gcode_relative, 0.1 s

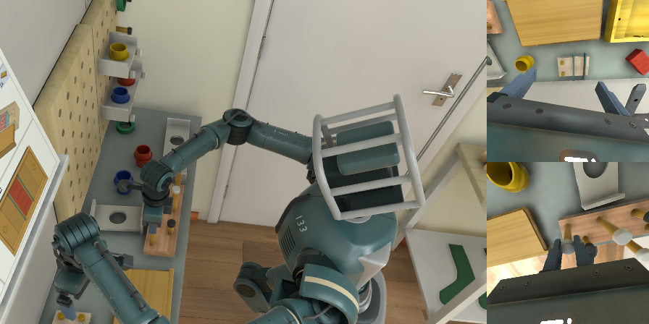R 479 52 124, 0 -1 -100, 28 -96 1, 22. L 511 328 243, 0 0 -100, 0 100 0, 110. Base. Camera 228 693 1133, 6 -69 -72, -94 -28 18

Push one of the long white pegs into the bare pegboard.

T1 G91 G1 X-0.1 Y0.0 Z9.8 A0.0 B0.0 C0.0 S0.4
